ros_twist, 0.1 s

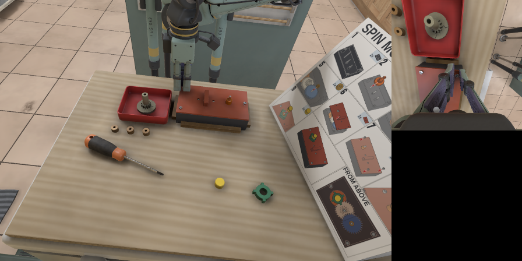R 518 56 80, 0 0 -100, -99 -14 0, 10. Base. Camera 1032 135 516, -63 -3 -78, -14 99 7

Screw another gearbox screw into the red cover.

twist: {linear: {x: 0.000, y: 0.000, z: 0.000}, angular: {x: 0.00, y: 0.00, z: 0.00}}
gripper: {position: 0.000}
cmd_vel: {linear: {x: 0.000, y: 0.000}, angular: {z: 0.00}}
